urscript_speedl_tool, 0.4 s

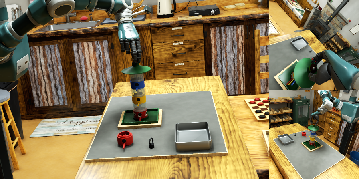R -35 370 1604, 0 100 0, 20 0 -98, 34, tips 15 23 124, 24 71 126, 6 71 125, -10 40 66, -21 39 59. Base. Camera 644, -3 30 95, 99 10 0

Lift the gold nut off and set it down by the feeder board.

speedl(in_tool([0.002, -0.001, -0.002, 0.00, 0.00, 0.81]), a=5)
rq_move(225)
set_thumb([0.002, 0.019, -0.002])
set_index([0.000, -0.016, -0.002])
set_middle([0.000, -0.011, -0.002])
set_ring([0.000, 0.000, 0.000])
set_little([0.000, 0.000, 0.000])
set_base([0.000, 0.000, 0.000])
